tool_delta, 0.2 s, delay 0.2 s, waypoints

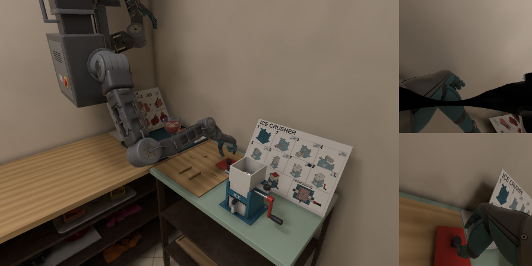R 152 604 1048, 13 99 4, 96 -14 25, 28, tips 15 17 124, 15 76 125, 6 43 74, -10 40 66. L -339 8 1668, 0 100 0, -77 0 -63, 96, tips 15 12 123, 21 -106 124, 4 -106 125, -13 -107 122. Base. Camera 1551, 0 42 91, 100 0 0

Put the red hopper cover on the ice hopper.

R499499538500500501499t500500500i500500500m500500500r500500500 L500500500 B499500500
